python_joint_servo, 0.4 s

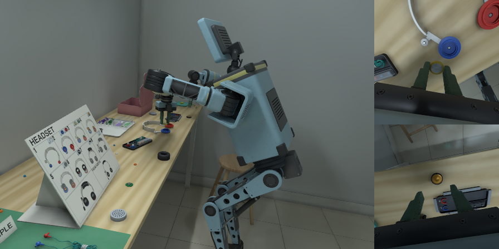R joints 112 60 -76 103 87 -96 24, 512 -343 96, 1 1 -100, -32 95 1, 56. L joints 135 28 -108 109 -82 76 42, 466 100 79, -1 1 -100, -58 -81 0, 28. Torso joints 345. Base. Camera -296 1514 586, 38 -87 -30, -90 -43 10
right.servo_j([1.947, 1.054, -1.325, 1.802, 1.511, -1.672, 0.413])
right.gripper.move(0.056)
left.servo_j([2.361, 0.493, -1.887, 1.902, -1.423, 1.324, 0.731])
left.gripper.move(0.028)
torso.move(0.345)
base.move(0.000, 0.000, 0.000)

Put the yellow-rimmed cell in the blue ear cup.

right.servo_j([1.947, 1.054, -1.325, 1.802, 1.511, -1.671, 0.412])
left.servo_j([2.329, 0.421, -1.893, 1.890, -1.455, 1.292, 0.705])
left.gripper.move(0.026)
